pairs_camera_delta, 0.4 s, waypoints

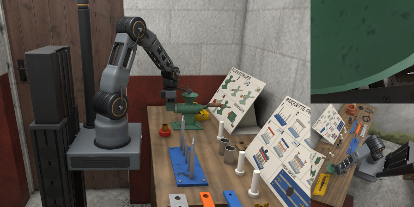R 76 24 1350, 0 95 32, 7 32 -95, 16. Base. Camera 1366, 1 -95 -32

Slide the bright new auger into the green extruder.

position x=+0 y=+1 z=+0 rotation rx=-0.1 ry=+0.1 rz=+0.1 grip=+14 | base forward=+0 left=+0 turn_left=+0.0
